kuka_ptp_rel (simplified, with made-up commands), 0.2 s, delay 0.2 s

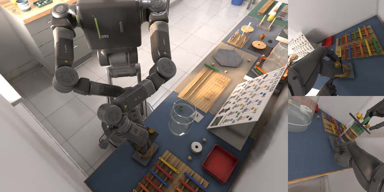R joints 71 1 -121 88 -165 68 -68, 430 97 10, 20 5 -98, 96 21 20, 0, tips 32 78 95, 28 110 122, 6 40 64, -10 37 59, -22 37 54. L joints 69 2 -68 57 26 -111 110, 581 83 169, 1 0 -100, -38 -93 -1, 18, tips 14 -30 124, 24 -62 125, 6 -63 124, -10 -43 56, -22 -42 51. Torso joints 374. Base. Camera 865 93 893, -61 4 -79, 9 100 -2

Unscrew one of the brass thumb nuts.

R: SET_index({index_x 0.5, index_y 1.0, index_z -0.1})
L: PTP_REL {A1 -0.68, A2 8.22, A3 -2.84, A4 12.81, A5 1.85, A6 9.78, A7 -13.91}
L: GRIP(20.2)
L: SET_thumb({thumb_x -0.9, thumb_y 4.7, thumb_z 1.0})
L: SET_index({index_x 0.8, index_y -3.4, index_z 0.6})
L: SET_middle({middle_x 0.0, middle_y -2.0, middle_z 0.5})
